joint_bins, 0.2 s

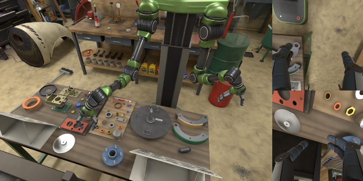R joints 12 40 66 -32 -65 -116, 780 -412 149, 34 -1 -94, -37 92 -14, 52, tips 0 -35 146, 12 34 147, -12 34 147. L joints 36 -4 139 -33 -106 -143, 308 455 172, 0 0 -100, -1 100 0, 126, tips 0 75 145, 12 -74 147, -12 -74 147. Torso joints 625. Base. Camera 1234 69 998, -69 -23 -68, -31 95 -1

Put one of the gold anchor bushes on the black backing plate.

128 126 127 128 123 125 105 128 128 128 128 128 128 128 128 128 128 128 128 128 128 128 255 128 128 128 128 128 128 128 128 128 128 128 128 128
